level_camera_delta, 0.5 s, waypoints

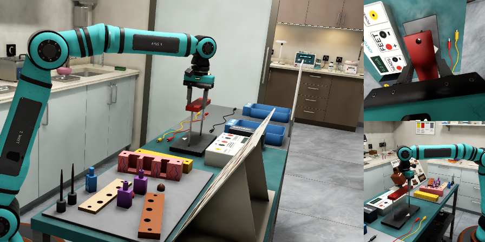R 85 300 1425, 0 100 1, -95 0 30, 49. Camera 480, 2 25 97, 100 -10 0

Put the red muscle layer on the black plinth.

R500581500500500500481
